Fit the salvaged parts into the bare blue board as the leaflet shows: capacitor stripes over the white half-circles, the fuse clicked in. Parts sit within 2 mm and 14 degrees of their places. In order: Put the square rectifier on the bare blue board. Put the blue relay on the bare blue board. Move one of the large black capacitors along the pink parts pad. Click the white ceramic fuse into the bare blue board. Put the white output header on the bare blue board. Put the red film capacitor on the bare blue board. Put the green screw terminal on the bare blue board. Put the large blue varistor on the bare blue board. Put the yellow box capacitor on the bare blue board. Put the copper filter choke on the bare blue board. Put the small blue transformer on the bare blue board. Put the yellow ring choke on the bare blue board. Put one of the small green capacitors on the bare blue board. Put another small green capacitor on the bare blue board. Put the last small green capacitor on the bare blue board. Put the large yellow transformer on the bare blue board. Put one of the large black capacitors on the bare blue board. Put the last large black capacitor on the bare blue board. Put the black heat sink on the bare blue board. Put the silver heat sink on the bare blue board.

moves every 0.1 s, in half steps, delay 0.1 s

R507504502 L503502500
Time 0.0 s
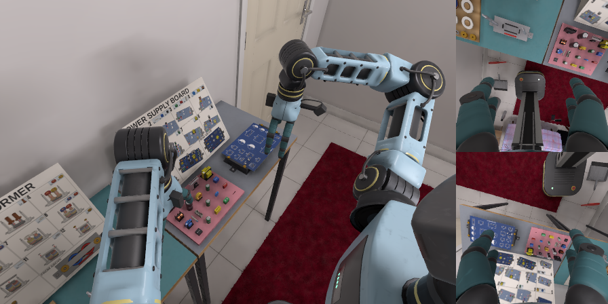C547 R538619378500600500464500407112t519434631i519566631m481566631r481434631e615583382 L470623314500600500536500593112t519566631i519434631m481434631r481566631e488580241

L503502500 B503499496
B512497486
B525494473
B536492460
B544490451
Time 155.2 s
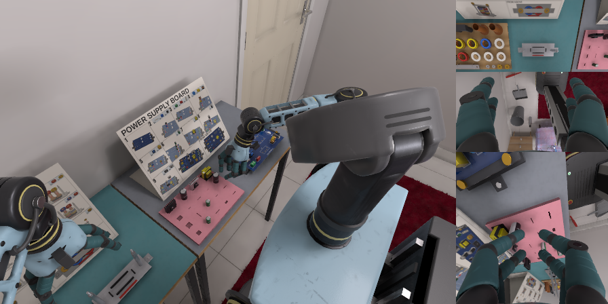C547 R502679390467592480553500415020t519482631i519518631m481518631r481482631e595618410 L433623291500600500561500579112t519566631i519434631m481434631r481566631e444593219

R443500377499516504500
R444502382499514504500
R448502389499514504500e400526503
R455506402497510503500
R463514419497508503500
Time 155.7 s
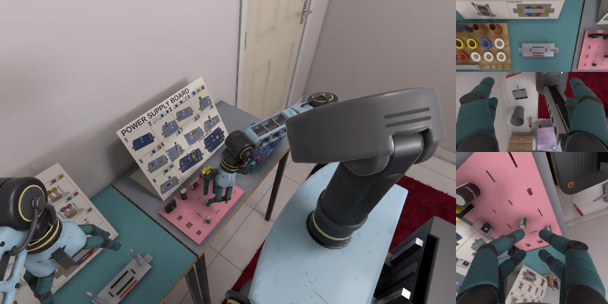C547 R489679365463591483543500410020t519482631i519518631m481518631r481482631e576625413 L433623291500600500561500579112t519566631i519434631m481434631r481566631e444593219

R474522439499506501500
R484528460
R492526477
R499518490
hold
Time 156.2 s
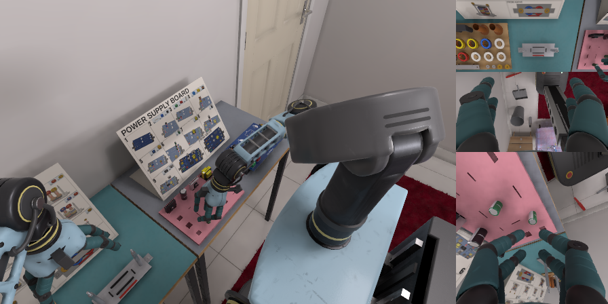C547 R483683353462591484539500408020t519482631i519518631m481518631r481482631e563630411 L433623291500600500561500579112t519566631i519434631m481434631r481566631e444593219

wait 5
R501502501
hold
hold
R503502500
hold
hold
R503516500
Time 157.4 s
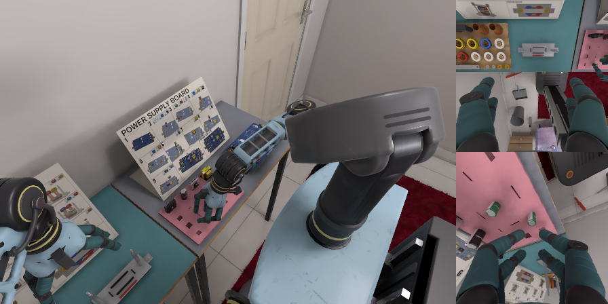C547 R483684353462591484539500408020t519482631i519518631m481518631r481482631e563631410 L433623291500600500561500579112t519566631i519434631m481434631r481566631e444593219

R503530500500502503500
R503538500
R503536500
R503526500500500500500
R503518500
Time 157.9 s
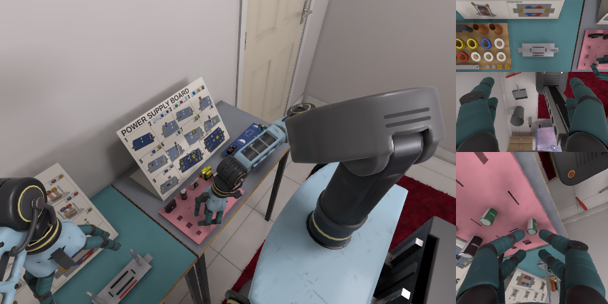C547 R483690353461591484539500408020t519482631i519518631m481518631r481482631e564633410 L433623291500600500561500579112t519566631i519434631m481434631r481566631e444593219

hold
hold
hold
Rt500504500i500495500m500496500r500504500
hold
Rt500504500r500504500
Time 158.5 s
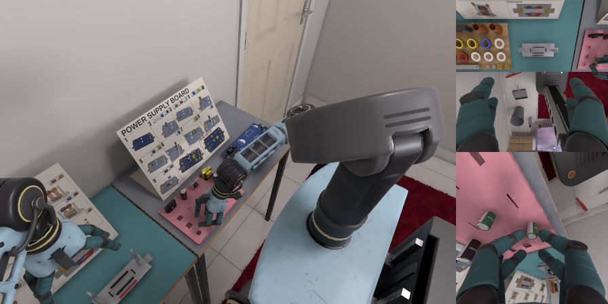C547 R484691353461591484539500408017t519483631i519516631m481517631r481484631e564634409 L433623291500600500561500579112t519566631i519434631m481434631r481566631e444593219

Rt500504500i500496500m500496500r500504500
Rt500501500i500498500m500499500r500501500
Rt500504498i500492497m500494498r500506498
Rt500508496i500486494m500489495r500511495
Rt500510496i500483492m500486494r500514494
Ri500484493m500490495r500510495
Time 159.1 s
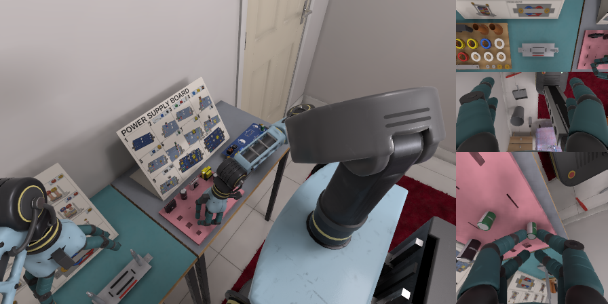C547 R484691353461591484539500408011t519486630i519514631m481509629r481491629e564634410 L433623291500600500561500579112t519566631i519434631m481434631r481566631e444593219

R501496499i500484493m500492497
R501492499
R501484499
R503480500
hold
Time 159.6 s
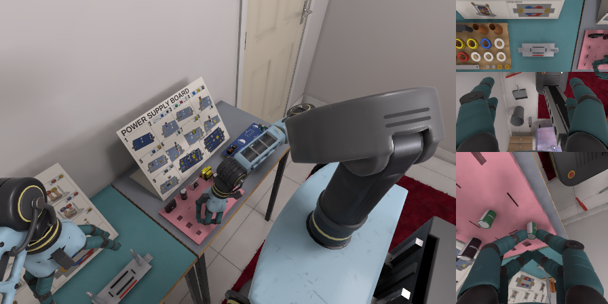C547 R484690353461591484539500408010t519486630i519513631m481506628r481494628e564633410 L433623291500600500561500579112t519566631i519434631m481434631r481566631e444593219

hold
hold
hold
R501482501
R506464506e498472507
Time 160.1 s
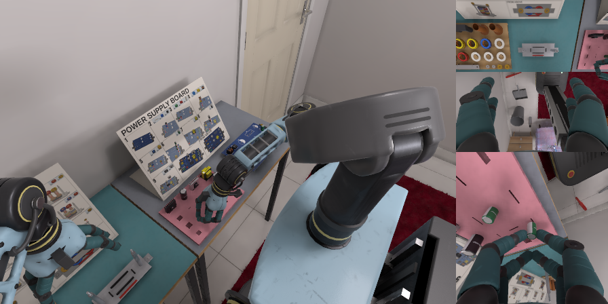C547 R484688353461591484539500408010t519486630i519513631m481506628r481494628e564633410 L433623291500600500561500579112t519566631i519434631m481434631r481566631e444593219

R515450524
R529448547
R545462576
R558478597
R568492613
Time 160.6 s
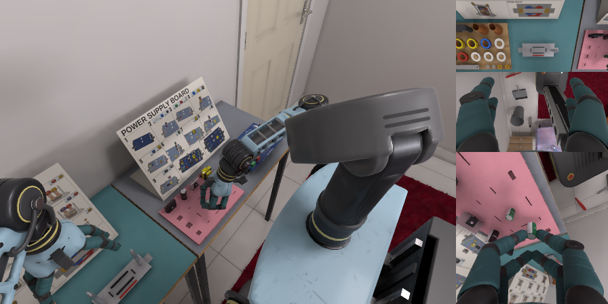C547 R489678362461591484539500408010t519486630i519513631m481506628r481494628e572626412 L433623291500600500561500579112t519566631i519434631m481434631r481566631e444593219

R570498619
R572502620
R569502620
R570502619
R569502620500500500500
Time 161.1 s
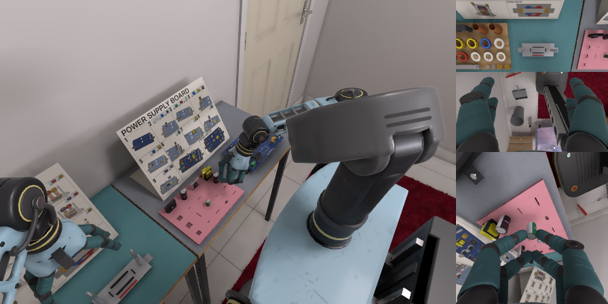C547 R503678386461590483539500408010t519486630i519513631m481506628r481494628e597618410 L433623291500600500561500579112t519566631i519434631m481434631r481566631e444593219

R572502620
R570502619500498500500
R570502619
R569500620
R569500620
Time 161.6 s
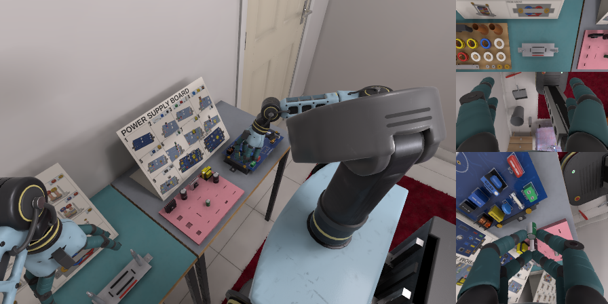C547 R517678412461590482540500408010t519486630i519513631m481506628r481494628e611612404 L433623291500600500561500579112t519566631i519434631m481434631r481566631e444593219

R570502619
R570502619
R570502619
R569500617500500500500
R567502616
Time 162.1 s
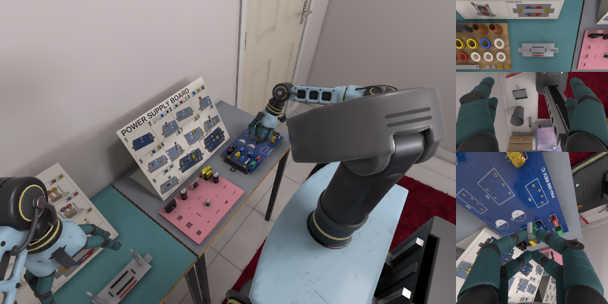C547 R532678437460590482540499408010t519486630i519513631m481506628r481494628e613611402 L433623291500600500561500579112t519566631i519434631m481434631r481566631e444593219

R563504608
R559510599501500499500
R550522580
R537536561
R522542537
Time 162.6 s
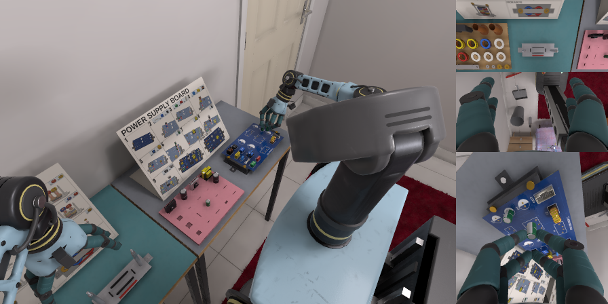C547 R545679458460590481540499408010t519486630i519513631m481506628r481494628e608614405 L433623291500600500561500579112t519566631i519434631m481434631r481566631e444593219

R512540519
R506528506
hold
R500506497501500499500
hold
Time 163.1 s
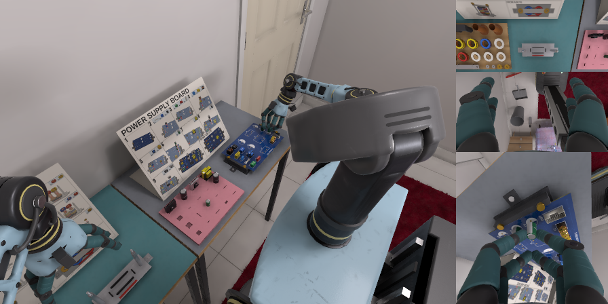C547 R547686462461590482540499408010t519486630i519513631m481506628r481494628e604617407 L433623291500600500561500579112t519566631i519434631m481434631r481566631e444593219

hold
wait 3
R500498497
hold
hold
R500500497
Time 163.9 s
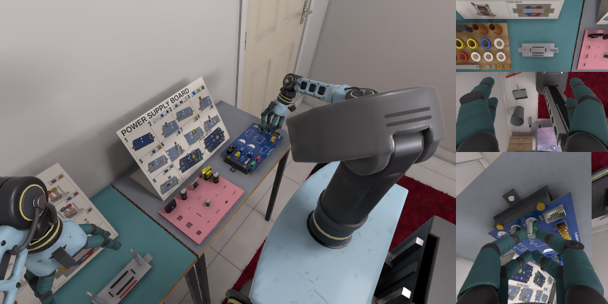C547 R547685462461590482540499408010t519486630i519513631m481506628r481494628e604617407 L433623291500600500561500579112t519566631i519434631m481434631r481566631e444593219

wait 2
R500502497
R501506499
R501508499
R501510499
R500510497
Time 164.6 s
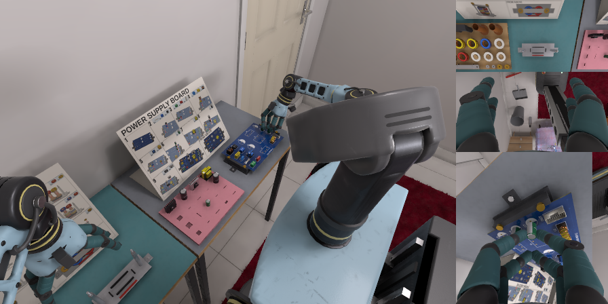C547 R547686462461590482540499408010t519486630i519513631m481506628r481494628e604617407 L433623291500600500561500579112t519566631i519434631m481434631r481566631e444593219

R500510497
hold
hold
hold
hold
Rt500505499i500491497m500496499r500504499
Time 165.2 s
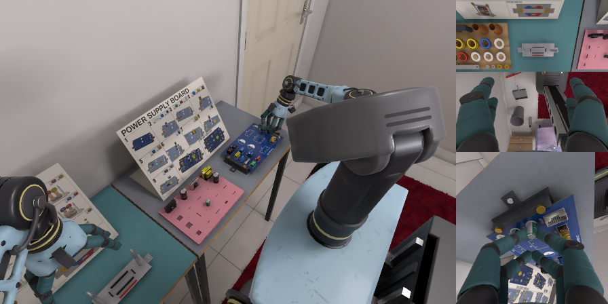C547 R547688462461590482540499408010t519486630i519513631m481506628r481494628e603617407 L433623291500600500561500579112t519566631i519434631m481434631r481566631e444593219

Rt500499500i500499500m500499500r500499500
Rt500498500i500502500m500502500r500498500
Rt500498500i500502500m500502500r500498500
hold
hold
R499492496
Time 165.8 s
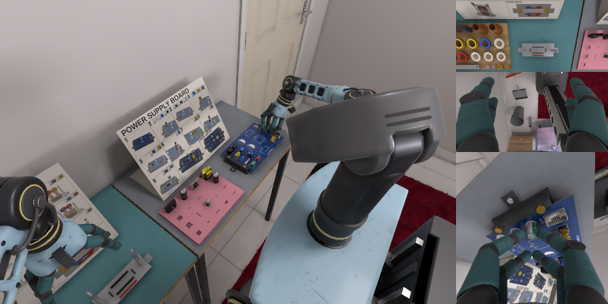C547 R547688462461590482540499408015t519484631i519516631m481508629r481492628e603617407 L433623291500600500561500579112t519566631i519434631m481434631r481566631e444593219

R499476493t500501500
R490460481500504500500t500499500i500502500m500506501r500494501
R477454464500510500500t500498500m500508502r500492502
R460460439500516500500i500502500m500508502r500492502
R443474416500522500500m500506502
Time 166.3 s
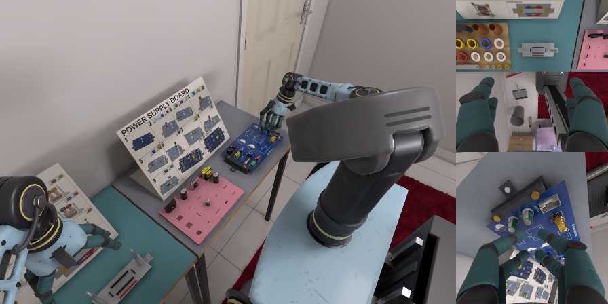C547 R544681459461590484537499407018t519483631i519517631m481513630r481486630e606615406 L433623291500600500561500579112t519566631i519434631m481434631r481566631e444593219

R432486401500528500500i500501500m500504501r500497501
R427496393499532501500r500498501
R424500390499534501500
R424500390499536501500
R423500388499538501500
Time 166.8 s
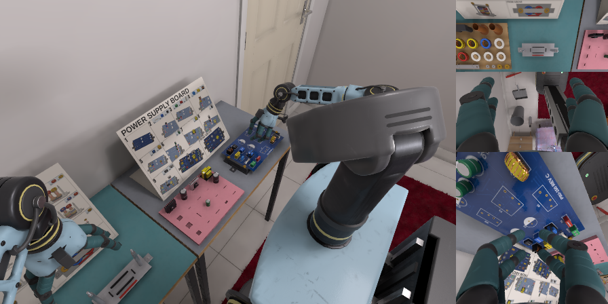C547 R530679439459591493516500401020t519482631i519518631m481518631r481482631e614610402 L433623291500600500561500579112t519566631i519434631m481434631r481566631e444593219

R424500390499540501500
R424500390500542503500
R424500390500542503500
R425500391500542503500
R425500391499542501500
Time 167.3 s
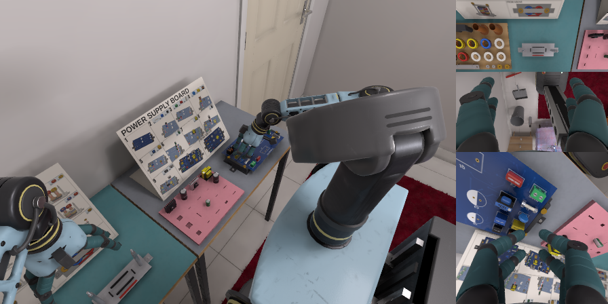C547 R513679416458591506487500401020t519482631i519518631m481518631r481482631e611612403 L433623291500600500561500579112t519566631i519434631m481434631r481566631e444593219

R425500391499542501500e413548537
R425500391500542500500
R427500393501540501500
R427500393501538501500
R430502396500534503500
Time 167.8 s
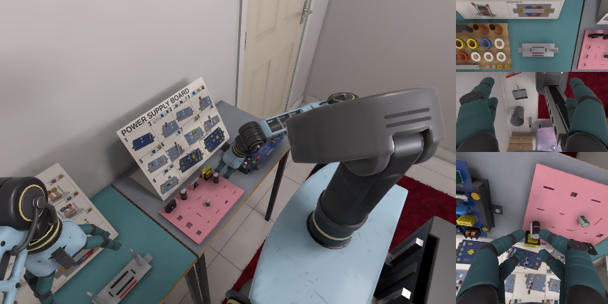C547 R497679394462591518459500409020t519482631i519518631m481518631r481482631e593623411 L433623291500600500561500579112t519566631i519434631m481434631r481566631e444593219

R435502401499530501500
R445508414500524500500e377542485
R454514427500518500500e396530481
R467522446500512500500
R478528463500508500500
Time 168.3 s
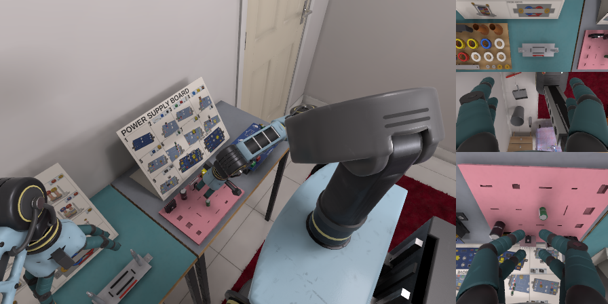C547 R485680376466591525442500419020t519482631i519518631m481518631r481482631e566634410 L433623291500600500561500579112t519566631i519434631m481434631r481566631e444593219

R489526480
hold
hold
hold
hold
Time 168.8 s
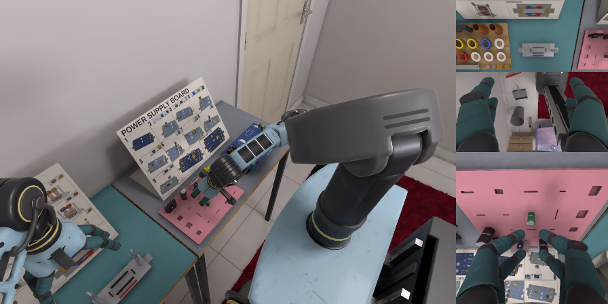C547 R482684373467591526440500420020t519482631i519518631m481518631r481482631e559637407 L433623291500600500561500579112t519566631i519434631m481434631r481566631e444594219

hold
R503502500
R504504501
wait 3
R503516503
R503530503
